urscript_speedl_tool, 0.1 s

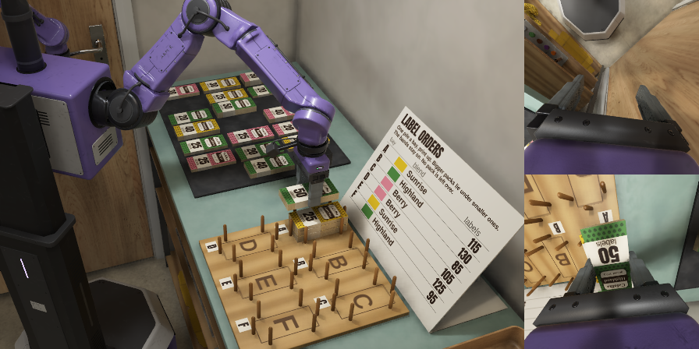R 108 861 1034, 0 100 0, -33 0 94, 57. L -593 896 1531, 0 100 0, -84 0 55, 94. Base. Camera 1831, 0 62 79, 100 0 0

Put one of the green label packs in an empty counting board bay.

speedl(in_tool([-0.026, -0.234, 0.007, 0.00, 0.00, 0.00]), a=5) # right
rq_move(127) # right
speedl(in_tool([0.000, 0.000, 0.000, 0.00, 0.00, 0.00]), a=5) # left
rq_move(0) # left
set_base([0.000, 0.000, 0.00])
